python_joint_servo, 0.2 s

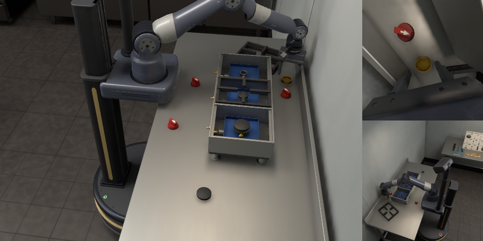R joints -15 68 46 0 66 -61, 664 159 53, 1 0 -100, -97 25 -1, 65. Torso joints 580. Base. Camera 410 -1354 1095, -11 73 -67, 99 15 0
arm.servo_j([-0.257, 1.188, 0.795, -0.001, 1.152, -1.061])
arm.gripper.move(0.065)
torso.move(0.580)
base.move(0.000, 0.000, 0.000)

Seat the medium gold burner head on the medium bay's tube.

arm.servo_j([-0.258, 1.207, 0.794, -0.001, 1.134, -1.061])
